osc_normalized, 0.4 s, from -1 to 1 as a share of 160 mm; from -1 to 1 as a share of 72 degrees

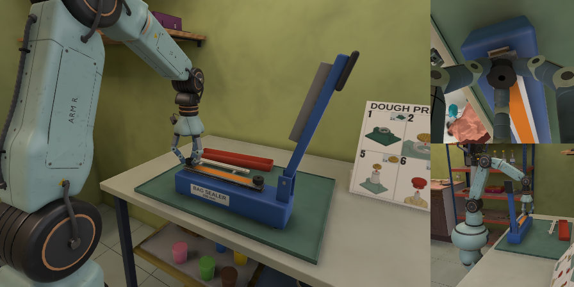R 410 -107 125, 0 0 -100, 40 -92 0, 25, tips 0 -20 146, 17 11 146, -19 10 146. Base. Camera -266 -315 423, 93 17 -33, 18 -98 1

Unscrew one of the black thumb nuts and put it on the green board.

[0.001, 0.002, 0.001, 0.000, 0.000, 0.665, 0.85, 0.000, 0.000, 0.000, 0.005, -0.007, -0.001, 0.000, 0.000, 0.000, 0.000, 0.000, 0.000]
